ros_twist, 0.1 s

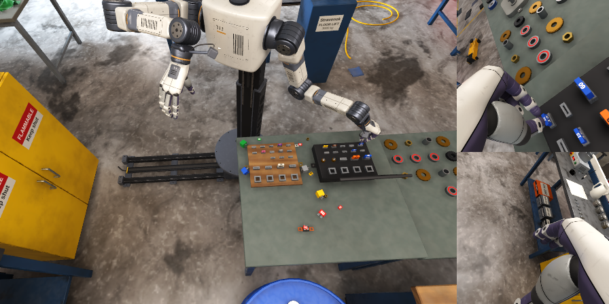R 521 19 1380, 0 0 -100, 100 0 0, 96, tips 15 -12 123, 21 106 124, 4 106 125, -13 107 122, -28 104 102. L 73 684 978, 0 0 -100, 44 -90 0, 0, tips 15 -37 124, 17 -54 125, 6 -43 74, -10 -40 66, -22 -39 60. Base. Camera 943 439 2019, -43 -26 -86, -46 89 -4

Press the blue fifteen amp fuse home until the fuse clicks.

right_twist: {linear: {x: 0.000, y: 0.000, z: 0.000}, angular: {x: 0.00, y: 0.00, z: 0.00}}
right_gripper: {position: 0.096}
right_thumb: {thumb_x: 0.000, thumb_y: 0.000, thumb_z: 0.000}
right_index: {index_x: 0.000, index_y: 0.000, index_z: 0.000}
right_middle: {middle_x: 0.000, middle_y: 0.000, middle_z: 0.000}
right_ring: {ring_x: 0.000, ring_y: 0.000, ring_z: 0.000}
right_little: {little_x: 0.000, little_y: 0.000, little_z: 0.000}
left_twist: {linear: {x: 0.000, y: -0.002, z: -0.005}, angular: {x: 0.00, y: 0.00, z: 0.00}}
left_gripper: {position: 0.000}
left_thumb: {thumb_x: 0.000, thumb_y: 0.000, thumb_z: 0.000}
left_index: {index_x: 0.000, index_y: 0.000, index_z: 0.000}
left_middle: {middle_x: 0.000, middle_y: 0.000, middle_z: 0.000}
left_ring: {ring_x: 0.000, ring_y: 0.000, ring_z: 0.000}
left_little: {little_x: 0.000, little_y: 0.000, little_z: 0.000}
cmd_vel: {linear: {x: 0.000, y: 0.000}, angular: {z: 0.00}}
